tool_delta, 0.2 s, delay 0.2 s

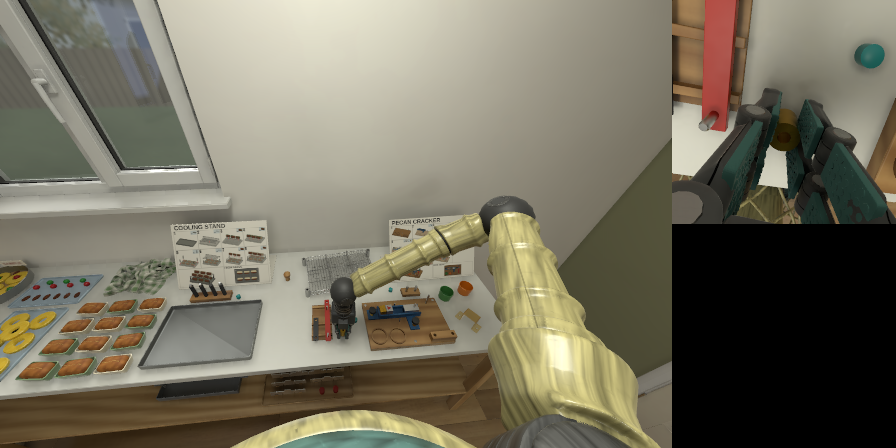R 26 816 433, 0 100 0, 100 0 -4, 17. Base. Camera 865, 0 60 80, 100 0 0

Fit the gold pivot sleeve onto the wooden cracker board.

R520549432500500497483
